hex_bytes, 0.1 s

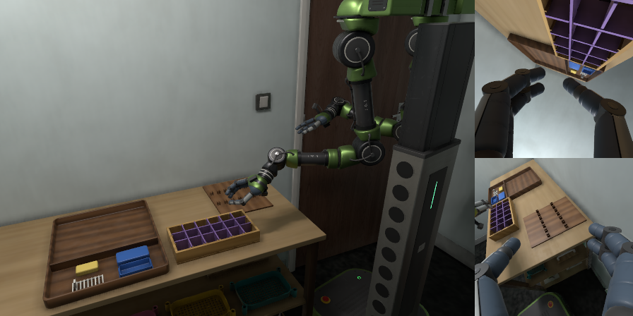R 304 511 1547, -87 48 -13, -4 19 98, 90, tips 0 -54 145, 12 53 147, -12 53 147. L -38 643 1135, -87 50 0, 17 31 -94, 23, tips 0 21 145, 12 -20 147, -12 -20 147. Base. Camera 1592, -1 39 92, 100 2 0

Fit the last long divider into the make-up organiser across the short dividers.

done
